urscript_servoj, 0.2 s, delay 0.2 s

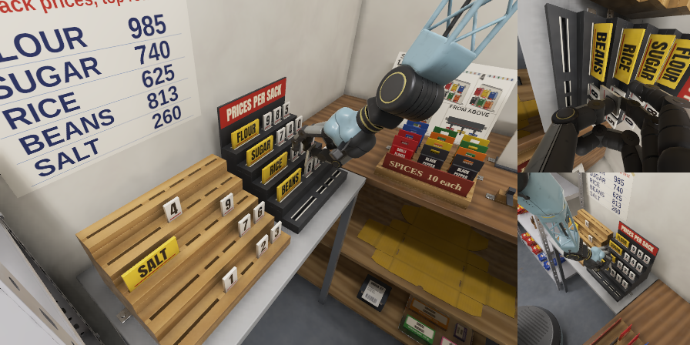R joints 73 48 29 130 4 -29 -50, 536 -426 963, 56 -29 -78, 78 -14 61, 0, tips 0 6 166, 30 51 178, 0 29 180, -30 -25 119. Torso joints 658. Camera 456 196 1364, 29 -74 -61, -93 -37 1
servoj([1.2682, 0.8423, 0.5034, 2.2644, 0.0723, -0.5068, -0.8648])
rq_move(255)
set_thumb([0.000, 0.006, 0.166])
set_index([0.030, 0.051, 0.178])
set_middle([0.000, 0.029, 0.180])
set_ring([-0.030, -0.025, 0.119])
set_torso([0.658])

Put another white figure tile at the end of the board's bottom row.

servoj([1.4204, 0.9096, 0.4714, 2.2145, -0.0948, -0.4783, -0.8906])
set_thumb([0.000, 0.007, 0.165])
set_middle([0.000, 0.027, 0.179])
set_torso([0.657])
